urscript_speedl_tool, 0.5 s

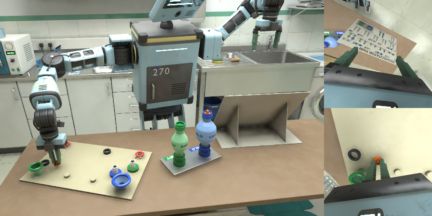R -467 654 843, 0 100 0, 100 0 8, 13. L 488 238 1159, 0 100 0, 95 0 30, 110. Base. Camera 700, 0 43 90, 100 1 0

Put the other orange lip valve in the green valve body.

speedl(in_tool([-0.011, 0.216, -0.024, 0.00, 0.00, 0.00]), a=5) # right
rq_move(233) # right
speedl(in_tool([0.000, 0.000, 0.000, 0.00, 0.00, 0.00]), a=5) # left
rq_move(0) # left
set_base([0.000, 0.000, 0.000])
